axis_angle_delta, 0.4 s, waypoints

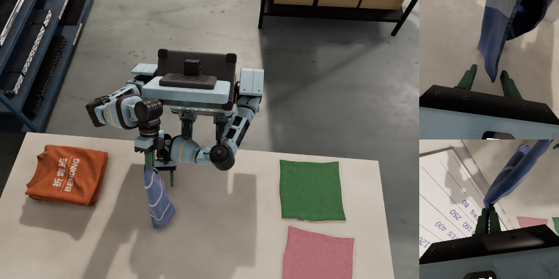R 543 -94 1344, 64 0 -77, -73 32 -61, 4. L 459 -120 907, 80 11 -59, 14 -99 1, 53. Base. Camera 962 189 2418, -45 -7 -89, -11 99 -3

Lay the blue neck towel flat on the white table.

right position: 0.0 0.0 0.0; rotation: 0.57 -0.13 -0.81 0.2; gripper: 0.0
left position: 0.0 0.0 0.0; rotation: 0.70 -0.72 -0.02 0.7; gripper: 3.5
base: 0.0 0.0 0.0
